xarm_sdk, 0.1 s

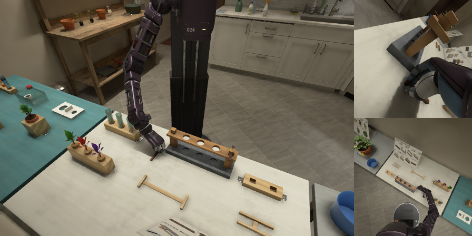R 452 -213 12, 10 0 -99, 53 85 5, 11, tips 13 28 103, 20 52 105, 5 52 105, -8 34 55, -18 33 49. Base. Camera 1035 -156 724, -75 5 -66, 7 100 0
arm.set_servo_cartesian([451.5, -212.8, 12.4, 176.9, 5.1, 147.8])
arm.set_gripper_position(112)
arm.move_thumb(12.7, 28.3, 103.5)
arm.move_index(19.8, 51.6, 104.9)
arm.move_middle(5.2, 51.6, 104.8)
arm.move_ring(-8.2, 33.7, 55.1)
arm.move_little(-17.8, 32.7, 49.4)
base.move(0.0, 0.0, 0.0)

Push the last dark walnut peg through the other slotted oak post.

arm.set_servo_cartesian([451.0, -212.9, 11.7, 176.9, 5.1, 147.9])
arm.set_gripper_position(21)
arm.move_thumb(13.7, 34.4, 101.5)
arm.move_index(18.8, 46.6, 103.9)
arm.move_middle(5.2, 47.6, 102.8)
arm.move_ring(-8.2, 33.7, 52.0)
arm.move_little(-17.8, 32.7, 47.4)
base.move(0.1, 0.2, 0.0)
